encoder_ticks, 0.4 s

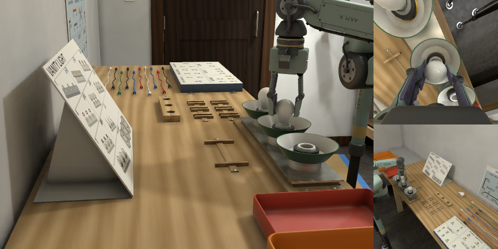R joints -89 105 65 128 62 100 -98, 535 123 967, 0 0 -100, -81 59 0, 46. Torso joints 610. Base. Camera 1029 1040 1253, -24 -92 -31, -97 25 1
1030,3239,2783,3500,2758,3187,932,46,610,0,0,2048

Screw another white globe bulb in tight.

1033,3237,2781,3502,2761,3190,1572,41,609,0,0,2048
